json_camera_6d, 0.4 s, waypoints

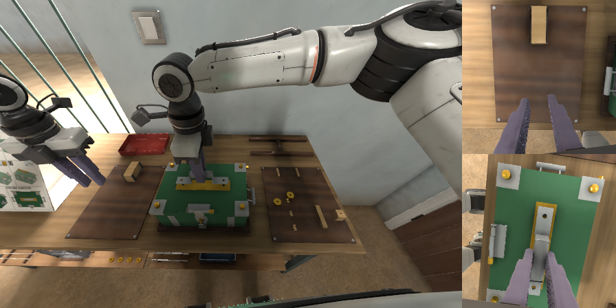R -84 58 433, 1 70 72, 1 -72 70, 19. L -391 76 437, 0 70 71, 99 -10 10, 28. Base. Head -6 46. Camera 1318, 0 -70 -72
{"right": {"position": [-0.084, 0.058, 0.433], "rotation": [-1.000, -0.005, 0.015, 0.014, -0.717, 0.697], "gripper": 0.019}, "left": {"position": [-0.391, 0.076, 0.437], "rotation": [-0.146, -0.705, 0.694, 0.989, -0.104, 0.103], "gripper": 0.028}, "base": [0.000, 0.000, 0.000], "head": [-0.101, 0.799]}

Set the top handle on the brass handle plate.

{"right": {"position": [-0.084, 0.059, 0.435], "rotation": [-1.000, -0.009, 0.011, 0.014, -0.719, 0.695], "gripper": 0.000}, "left": {"position": [-0.391, 0.076, 0.436], "rotation": [-0.146, -0.705, 0.694, 0.989, -0.104, 0.103], "gripper": 0.028}, "base": [0.000, 0.000, 0.000], "head": [-0.101, 0.799]}
